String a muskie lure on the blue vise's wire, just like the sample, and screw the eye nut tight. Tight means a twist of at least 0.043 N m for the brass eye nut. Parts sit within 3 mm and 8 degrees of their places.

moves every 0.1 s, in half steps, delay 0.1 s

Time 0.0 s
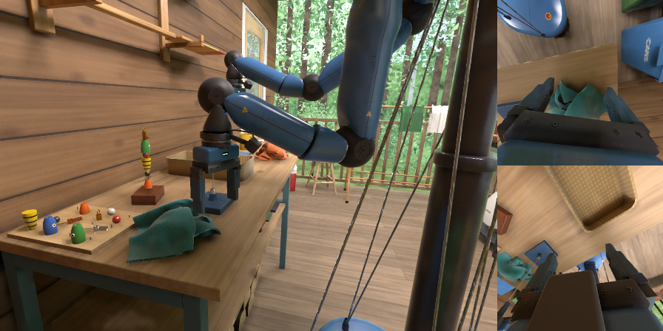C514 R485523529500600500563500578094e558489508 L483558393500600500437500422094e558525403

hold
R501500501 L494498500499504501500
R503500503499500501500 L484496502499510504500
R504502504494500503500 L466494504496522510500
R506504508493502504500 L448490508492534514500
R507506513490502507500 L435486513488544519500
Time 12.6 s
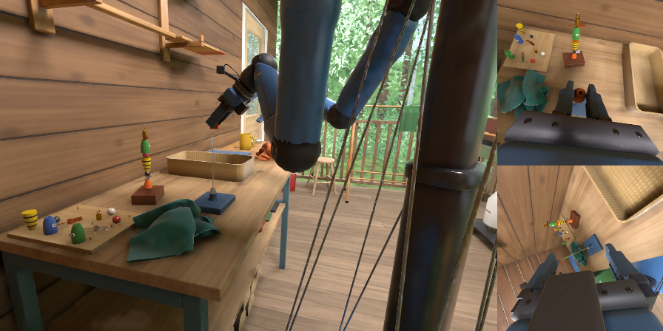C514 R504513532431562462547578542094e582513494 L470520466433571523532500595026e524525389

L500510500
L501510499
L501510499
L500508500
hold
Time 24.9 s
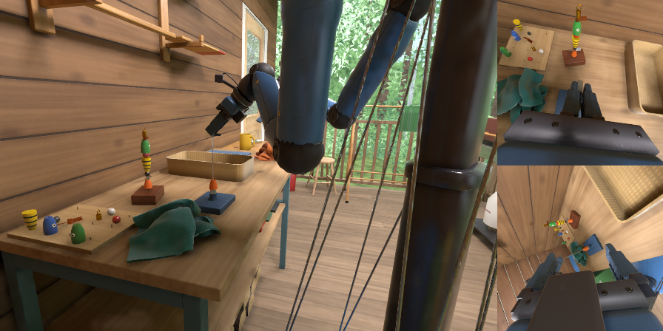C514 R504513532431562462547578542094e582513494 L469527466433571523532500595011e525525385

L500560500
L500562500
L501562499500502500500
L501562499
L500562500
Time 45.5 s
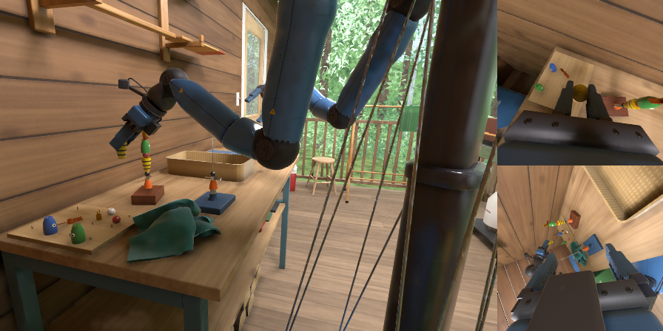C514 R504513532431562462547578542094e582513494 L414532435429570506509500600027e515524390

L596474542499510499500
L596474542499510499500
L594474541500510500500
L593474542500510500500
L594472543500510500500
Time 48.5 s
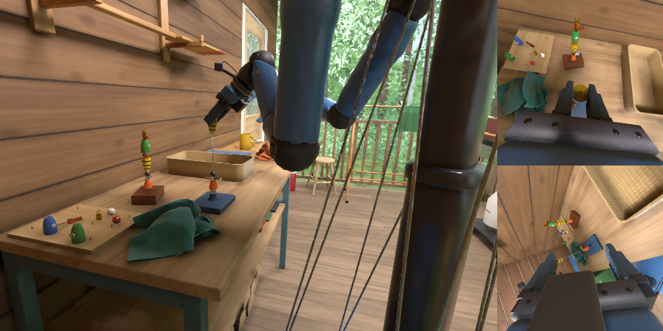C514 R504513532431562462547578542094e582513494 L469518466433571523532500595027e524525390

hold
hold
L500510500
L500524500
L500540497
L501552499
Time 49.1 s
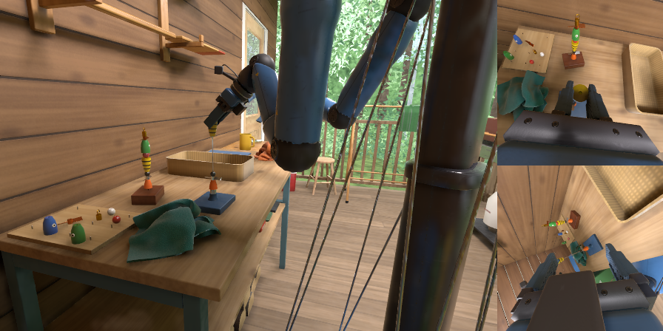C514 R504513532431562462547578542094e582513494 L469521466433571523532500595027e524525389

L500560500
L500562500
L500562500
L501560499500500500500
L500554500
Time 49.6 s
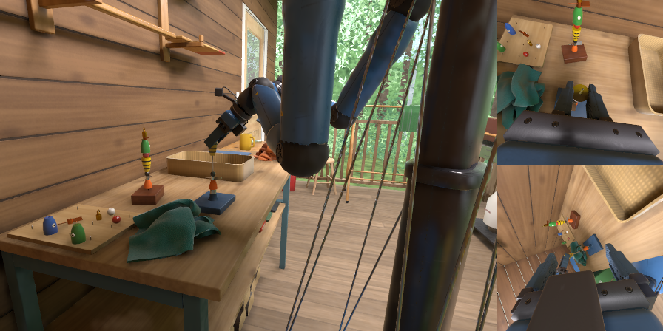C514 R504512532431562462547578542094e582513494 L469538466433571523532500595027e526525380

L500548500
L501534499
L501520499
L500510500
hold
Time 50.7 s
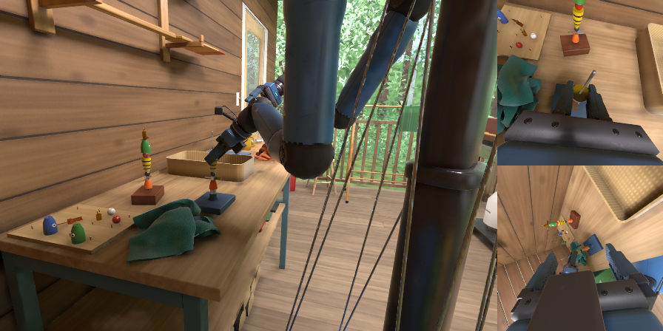C514 R504513532431562462547578542094e582513494 L469549466433571523532500595027e527525377

hold
hold
hold
hold
L513494496
L527488490
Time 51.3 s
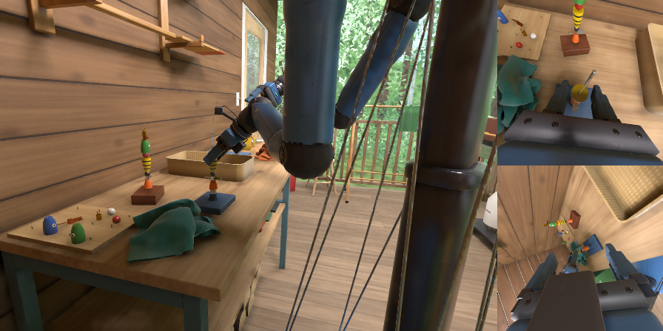C514 R504513532431562462547578542094e582513494 L469549466433571523532500595044e527525376

L549478483
L565468473500498500500
L547470457500488500500
L514478445500476500500
L464496446500468500500
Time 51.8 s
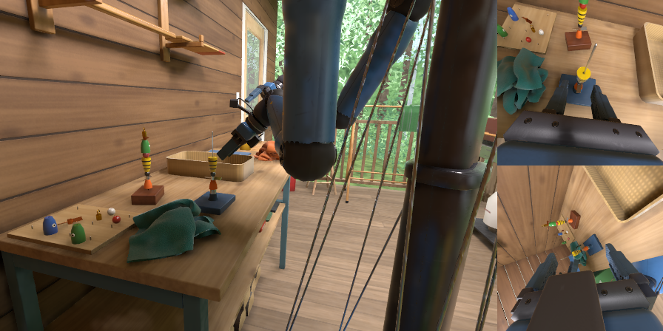C514 R504513532431562462547578542094e582513494 L481543460432571521529500596044e526524371

L423514451499464499489
L403522454499462499500
L402522455499464501500
L402522455499464501500
L403522454500464500500
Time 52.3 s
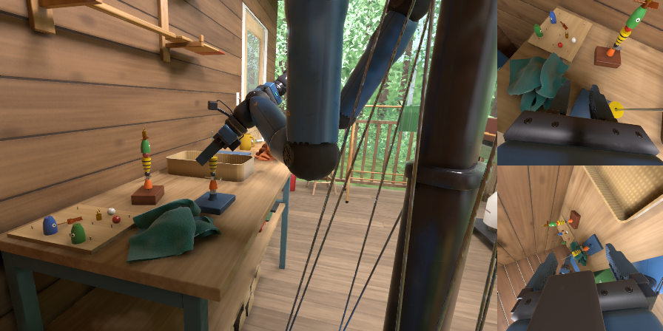C514 R504513532431562462547578542094e582513494 L462546446430571498497500600033e529524374

L404524455501464501500
L404526455500464503500
L404530458499464501500
L407536458500466500500
L409540459500466500500
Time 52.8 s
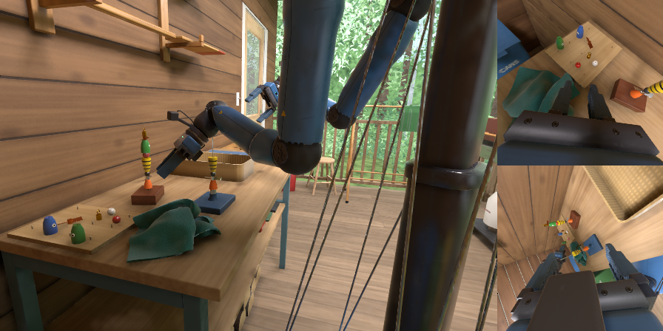C514 R504512532431562462547578542094e582513494 L433554433435571472461500592033e520525389

L411542459499466501500
L419542463499470501500
L429542467500474500500
L449530476501482501500
L469518484501488501500
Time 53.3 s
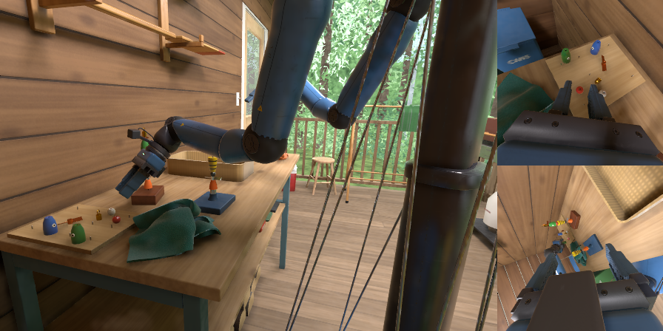C514 R504513532431562462547578542094e582513494 L413565424445571456438501579033e507522399

L486508492
hold
hold
hold
L499514501
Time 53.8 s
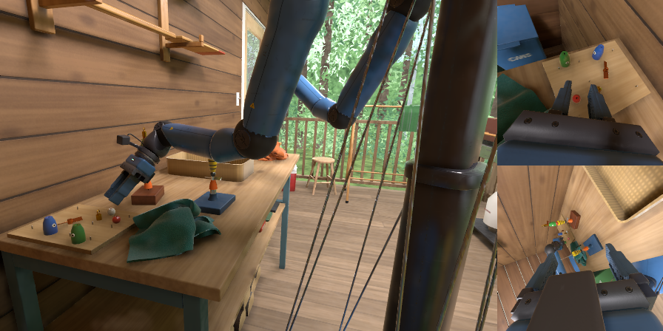C514 R504513532431562462547578542094e582513494 L409567422447571453434500575033e503521400

L499530501
L500548500
L501558499
L501548499
L501530501
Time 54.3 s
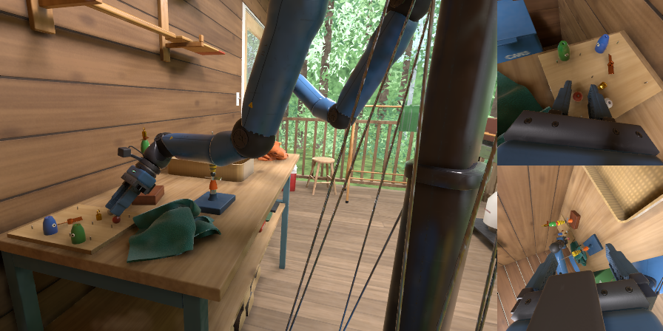C514 R504513532431562462547578542094e582513494 L409577422447570453434500575033e502520401

L501514501
hold
hold
L500498500500500500479
hold
hold
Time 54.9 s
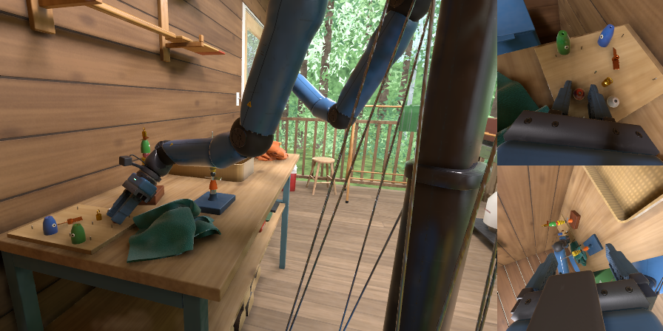C514 R504513532431562462547578542094e582513494 L409581422447571453434500575033e502520402

hold
hold
hold
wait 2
L500488500
L500470500
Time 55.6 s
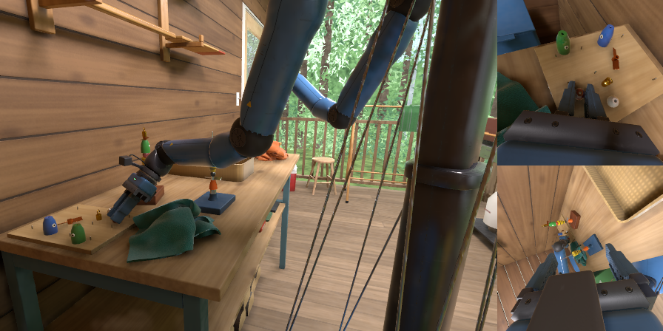C514 R504513532431562462547578542094e582513494 L409581422447571453434500575021e502520402

L501444499
L504424501
L521416512500510500500
L542418526499520499500
L560426533499524499500
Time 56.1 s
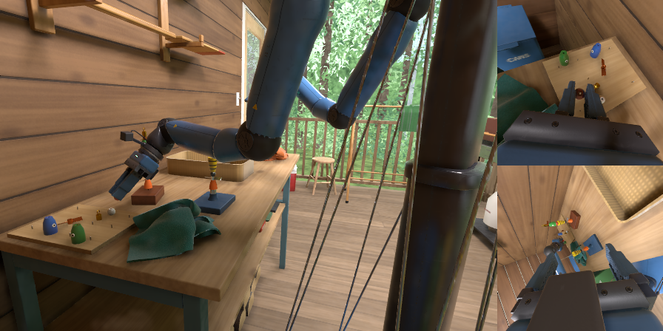C514 R504513532431562462547578542094e582513494 L412563424444571457438500579021e506521400

L570432540500528500500
L574440541499530501500
L577444541499530501500
L579448542500530500500
L581450542500530497500
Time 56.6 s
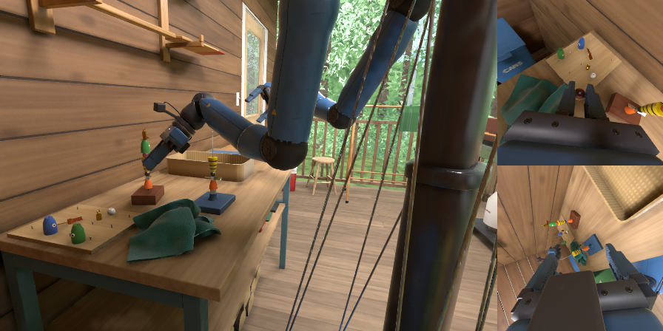C514 R504513532431562462547578542094e582513494 L432545435434570473462500592021e519524392

L584452542499530499500
L584454542500530500500
L584454542500530500500
L587454542500530500500
L587456542500528500500
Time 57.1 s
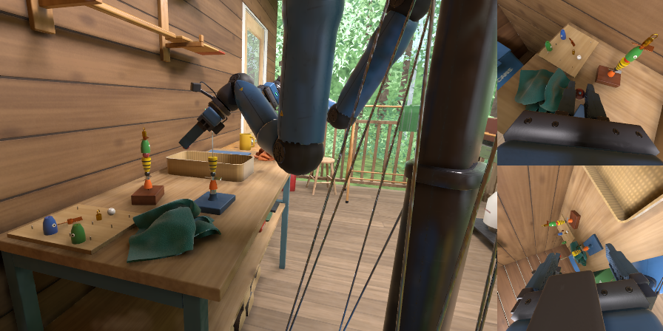C514 R504513532431562462547578542094e582513494 L455532446429570492489500599021e525525385

L586456544499530499500
L584454545499532499500
L577456547501532499500
L550468546501532499500
L518480542500530500500
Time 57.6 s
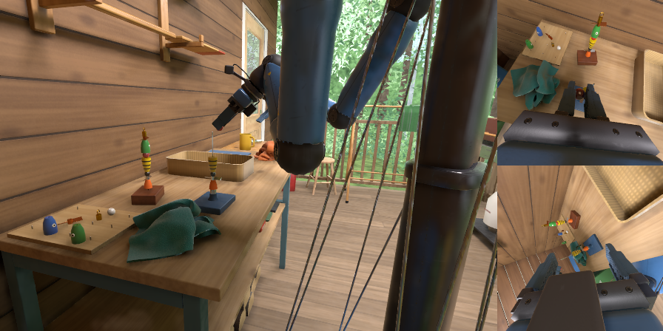C514 R504513532431562462547578542094e582513494 L478519459431571515521500598021e525525386

L492492531500522500500
L482502519500512500500
L486504509
L494500503500502500500
hold
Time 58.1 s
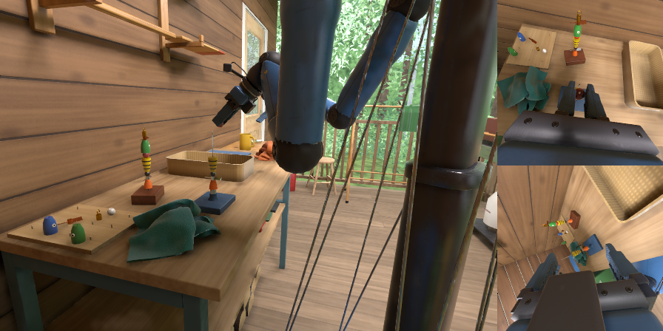C514 R504513532431562462547578542094e582513494 L475519464433571522532500595021e525525387

hold
L501500499
hold
L494502500
L485504505
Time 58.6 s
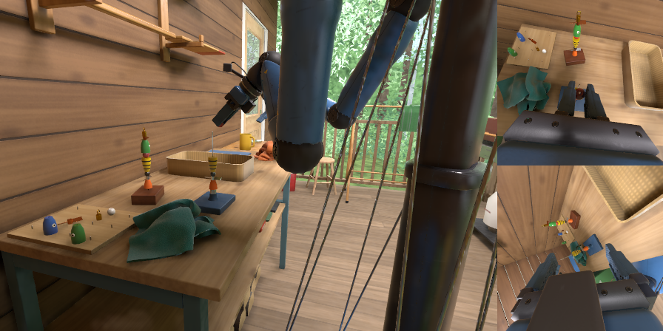C514 R504513532431562462547578542094e582513494 L475519464433571523532500595021e525525387

L478506509
L475510509
L477512506
L489512503
L497510500
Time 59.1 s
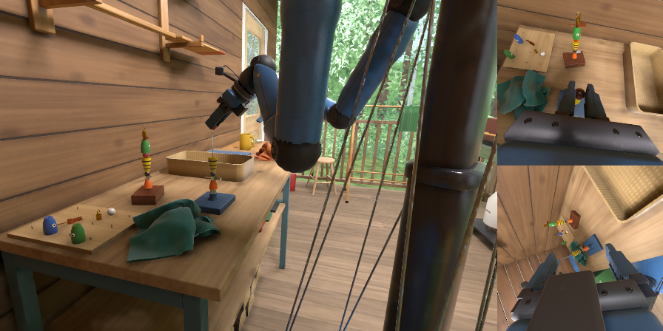C514 R504513532431562462547578542094e582513494 L470521466433571522532500595021e524525388

L500510500
L500510500
L500510500
hold
L501502499
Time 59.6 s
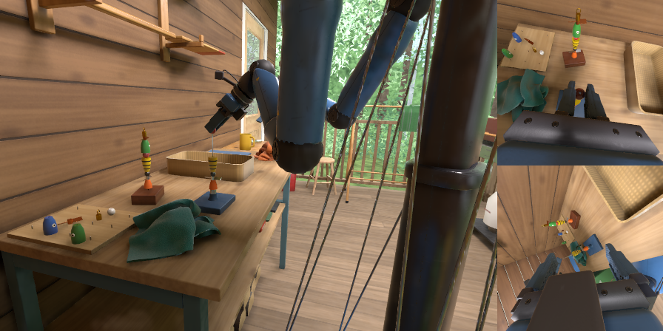C514 R504513532431562462547578542094e582513494 L469524466433571523532500595021e525525387

hold
hold
hold
L500512500
L500526500
L500544500
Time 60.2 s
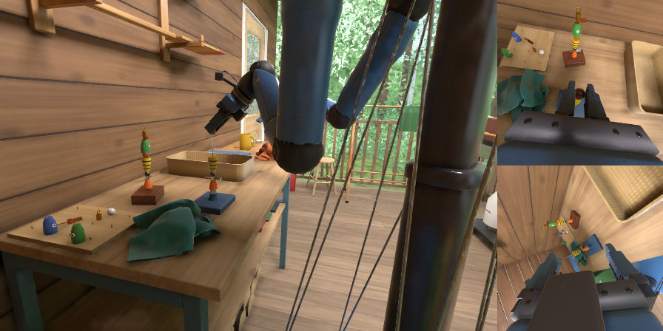C514 R504513532431562462547578542094e582513494 L469525466433571522532500595021e525525386

L500558500
L501560499
L501554499
L500540500
L500524500
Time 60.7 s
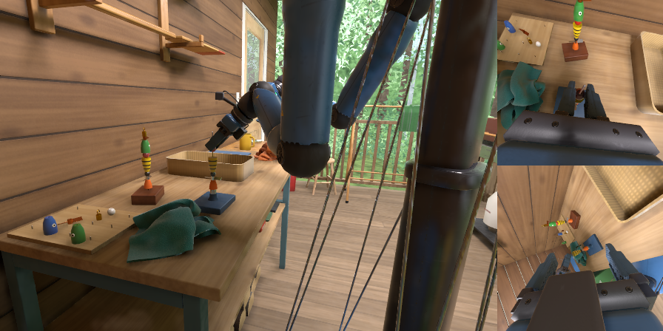C514 R504513532431562462547578542094e582513494 L469541466433571522532500595021e527525379

L501510499
hold
hold
L500500500500500500515
hold
hold
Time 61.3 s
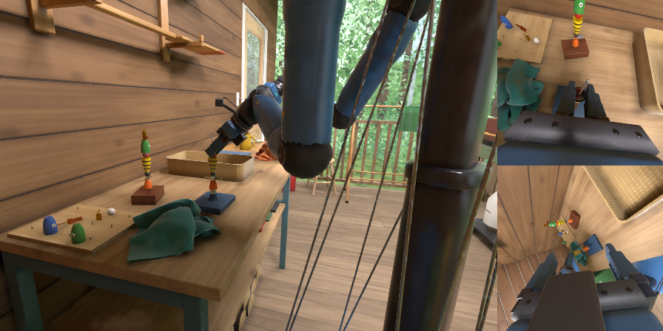C514 R504513532431562462547578542094e582513494 L469543466433571523532500595021e527525378

hold
hold
hold
L513494496
L527486490
L549476481
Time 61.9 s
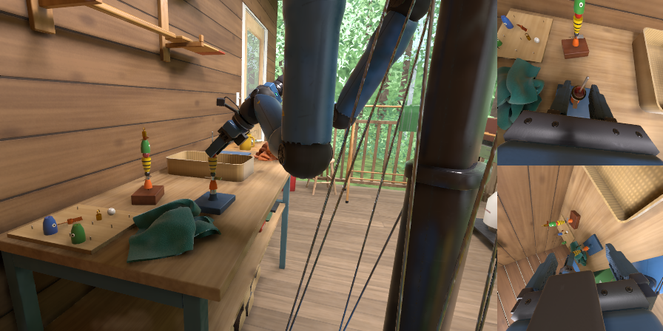C514 R504513532431562462547578542094e582513494 L471542465433571523532500595036e527525378

L556472468500498500500
L510486449500492500500
L455506434500486500500
L424516429500484500500
L415520432500484500505
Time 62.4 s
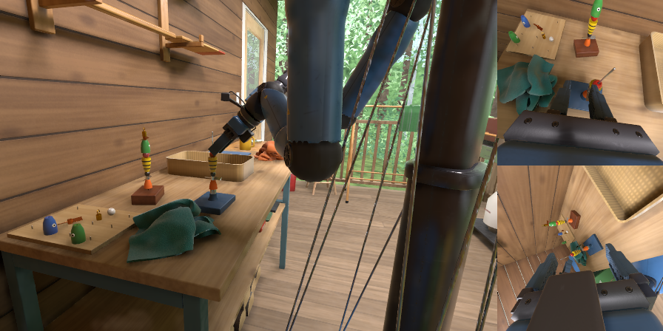C514 R504512532431562462547578542094e582513494 L472540453432571518526500597036e528524369

L411520434500484500500
L412520435500484500500
L414520434499484501500
L414518434499484501500
L412520435500484500500
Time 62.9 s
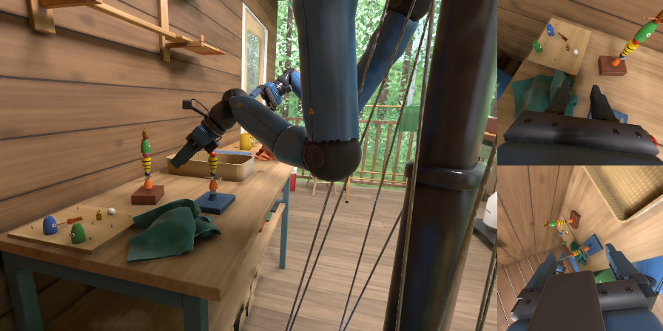C514 R504513532431562462547578542094e582513494 L448545435430571508511500599041e536523368

L412520435501484501500
L412522435500486503500
L414524437499486501500
L414528437500484500500
L417534437500484500500
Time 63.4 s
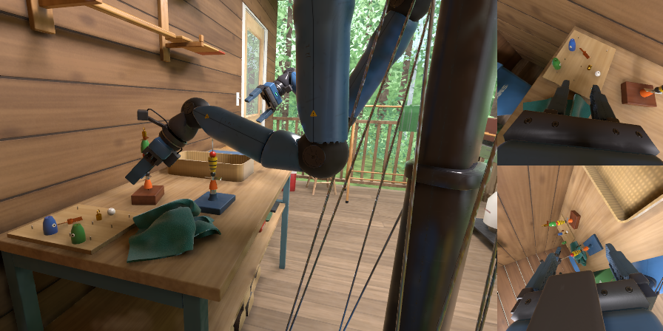C514 R504513532431562462547578542094e582513494 L424552417430571498497500600041e535524378

L418540438499484501500
L420544439499486501500
L425546445500488500500
L435544452500488500500
L454532467499490501500
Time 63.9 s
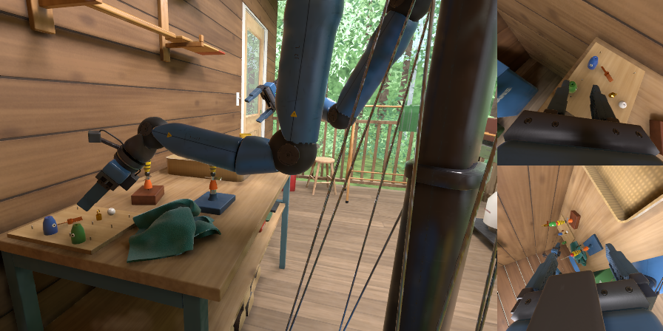C514 R504513532431562462547578542094e582513494 L403563402431571489484500599041e522525385

L473520479
L487510490500498500500
hold
hold
hold
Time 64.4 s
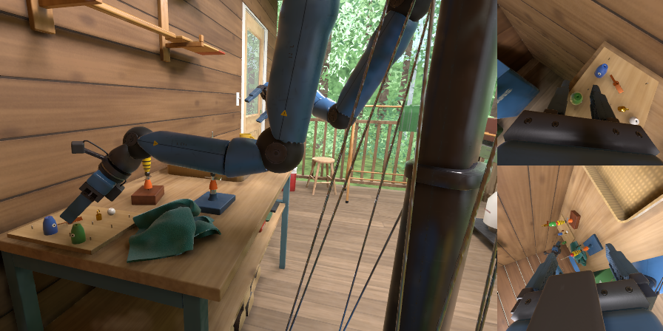C514 R504513532431562462547578542094e582513494 L397567398431571486480500598041e516524386

L500512500
L500528500
L500546500
L500558500
L501548499
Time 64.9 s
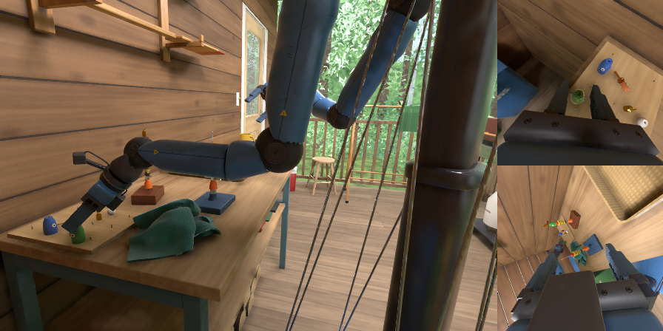C514 R504513532431562462547578542094e582513494 L397575398431571486481500598041e515524386

L501528499
L500512500
hold
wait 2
L501500499500500500480
hold
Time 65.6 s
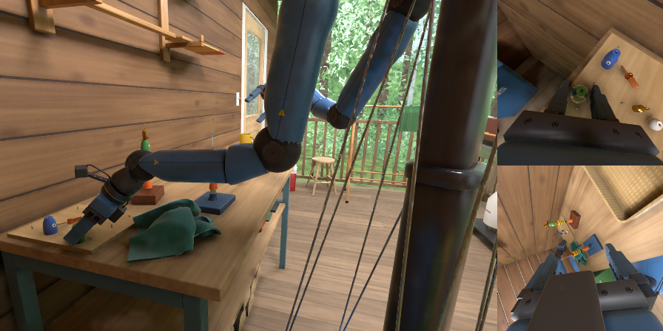C514 R504513532431562462547578542094e582513494 L397581398431571486481500598041e514524387

L500500500
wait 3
L500500500500500500491
hold
hold
L500486500
L500470500
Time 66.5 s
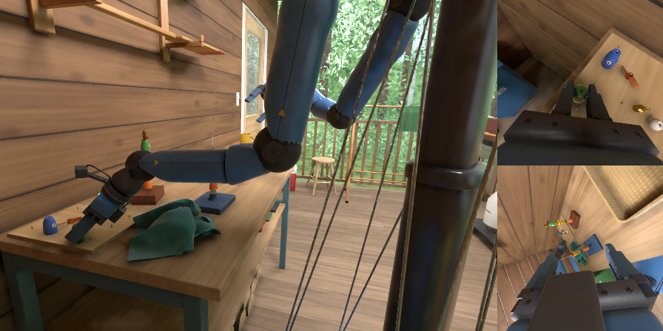C514 R504513532431562462547578542094e582513494 L397581398431571486481500598027e514524386

L500446500
L504426501
L519416515500504500500
L537418530500508500500
L553426543500510500500
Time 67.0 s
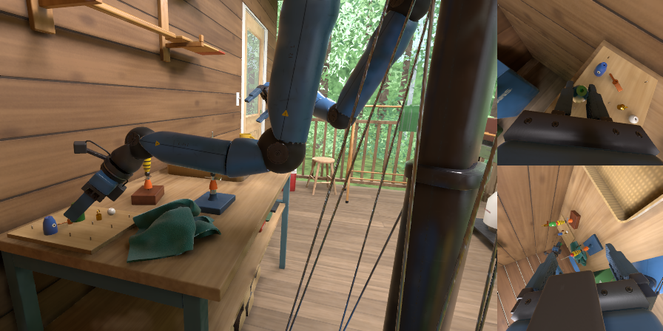C514 R504513532431562462547578542094e582513494 L399565399431571487482500598027e517525386

L562436551500510500500
L566444555500512500500
L569450558500514500500
L572454561500514500500
L573458562500514500500
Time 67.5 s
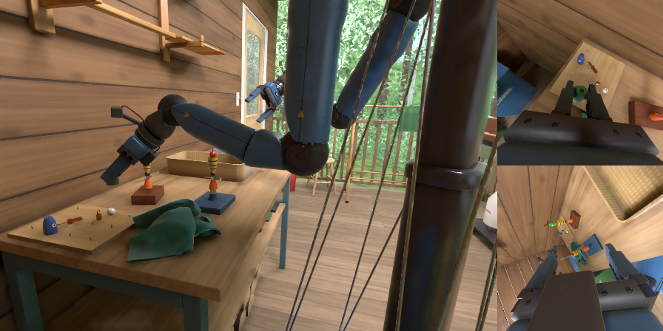C514 R504513532431562462547578542094e582513494 L418546415429571496494500600027e530525381

L573462562500514500500
L575464564500516500500
L578466564501516499500
L576466565501514499500
L575466564500514500500
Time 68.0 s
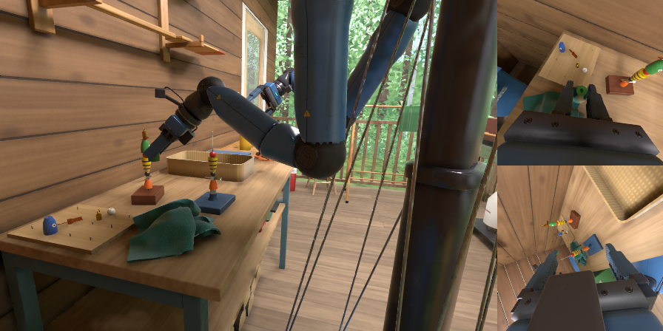C514 R504513532431562462547578542094e582513494 L437537430429570504506500600027e533524376

L575466564500516500500
L576466565501516499500
L576466565501514499500
L576466565500514500500
L576466565499514499500
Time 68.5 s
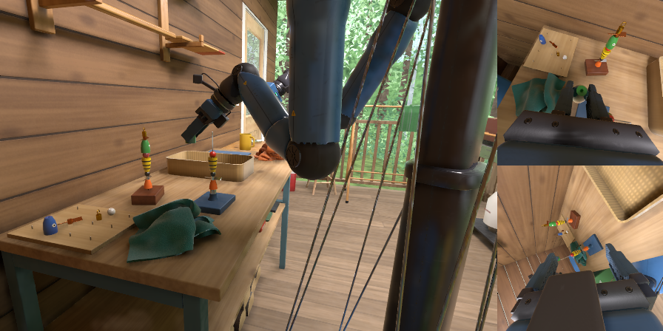C514 R504513532431562462547578542094e582513494 L458527447430570514520500598027e529524376

L572468561500514497500
L562472554501514499500
L545478540500510500500
L529486525
L513494512500502500500
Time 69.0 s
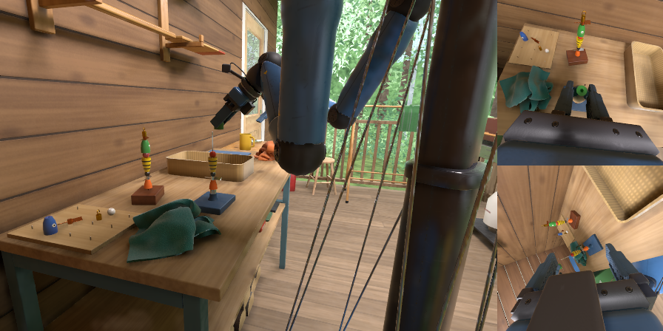C514 R504513532431562462547578542094e582513494 L476519462433571522531500595027e525525385

hold
L500500500
hold
L497500500
L489502503
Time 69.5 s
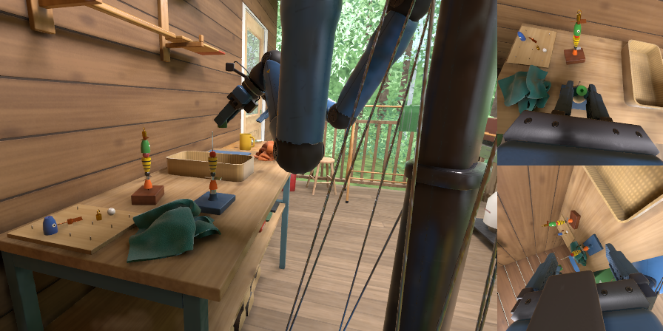C514 R504513532431562462547578542094e582513494 L477518463433571523532500595027e525525386

L479504507
L468506511
L463508512
L475512509
L489512503
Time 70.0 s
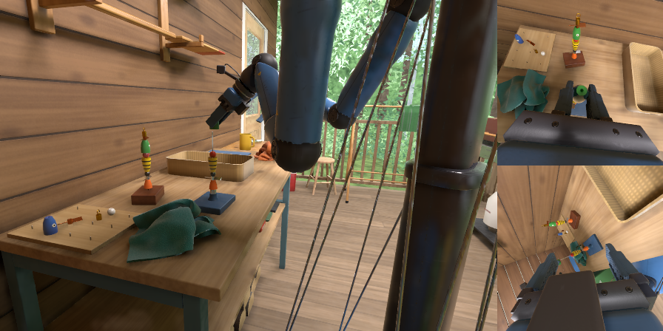C514 R504513532431562462547578542094e582513494 L470520466433571523532500595027e524525389

L497512500
L500510500
L501510499
L501510499
L500506500
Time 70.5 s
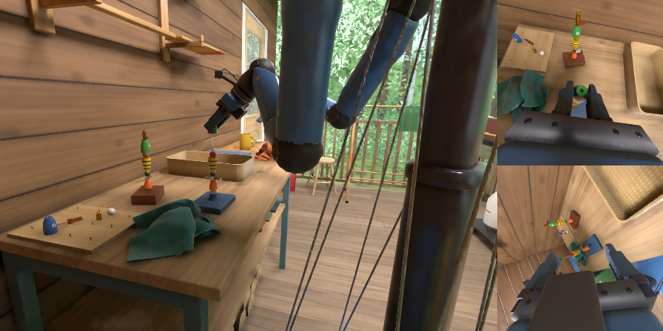C514 R504513532431562462547578542094e582513494 L469524466433571523532500595027e525525387

hold
hold
hold
L501508499
L500520500
L500534500
